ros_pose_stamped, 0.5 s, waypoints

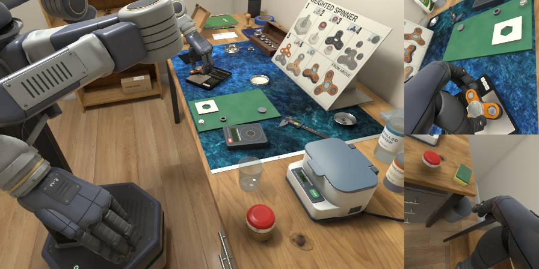R 267 -470 187, 0 0 -100, 94 -34 0, 96, tips 15 -12 123, 21 106 124, 4 106 125, -13 107 122, -28 104 102. L 484 295 63, -1 0 -100, -69 73 0, 44, tips 15 -17 124, 24 -74 125, 6 -77 125, -10 -43 56, -22 -42 51. Base. Camera 429 -732 594, 3 76 -65, 100 -9 -5
right_pose: {position: {x: 0.2670, y: -0.4697, z: 0.1872}, orientation: {x: -0.819, y: -0.573, z: 0.000, w: 0.002}}
right_gripper: {position: 0.0960}
right_thumb: {thumb_x: 0.0150, thumb_y: -0.0120, thumb_z: 0.1231}
right_index: {index_x: 0.0211, index_y: 0.1057, index_z: 0.1242}
right_middle: {middle_x: 0.0040, middle_y: 0.1063, middle_z: 0.1253}
right_ring: {ring_x: -0.0125, ring_y: 0.1067, ring_z: 0.1216}
right_little: {little_x: -0.0282, little_y: 0.1044, little_z: 0.1022}
left_pose: {position: {x: 0.4842, y: 0.2951, z: 0.0634}, orientation: {x: 0.370, y: -0.929, z: -0.001, w: 0.003}}
left_gripper: {position: 0.0439}
left_thumb: {thumb_x: 0.0152, thumb_y: -0.0166, thumb_z: 0.1242}
left_index: {index_x: 0.0244, index_y: -0.0742, index_z: 0.1251}
left_middle: {middle_x: 0.0057, middle_y: -0.0767, middle_z: 0.1251}
left_ring: {ring_x: -0.0098, ring_y: -0.0431, ring_z: 0.0558}
left_little: {little_x: -0.0219, little_y: -0.0420, little_z: 0.0509}
base: {forward: 0.0000, left: 0.0000, turn_left: 0.000}

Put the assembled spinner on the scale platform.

right_pose: {position: {x: 0.2664, y: -0.4705, z: 0.1872}, orientation: {x: -0.819, y: -0.573, z: 0.000, w: 0.002}}
left_pose: {position: {x: 0.4843, y: 0.3054, z: 0.0622}, orientation: {x: 0.414, y: -0.910, z: -0.002, w: 0.003}}
left_gripper: {position: 0.0293}
left_thumb: {thumb_x: 0.0164, thumb_y: -0.0388, thumb_z: 0.1198}
left_index: {index_x: 0.0226, index_y: -0.0649, index_z: 0.1233}
left_middle: {middle_x: 0.0060, middle_y: -0.0651, middle_z: 0.1221}
left_ring: {ring_x: -0.0099, ring_y: -0.0425, ring_z: 0.0560}
left_little: {little_x: -0.0212, little_y: -0.0412, little_z: 0.0516}
base: {forward: 0.0003, left: -0.0002, turn_left: 0.000}
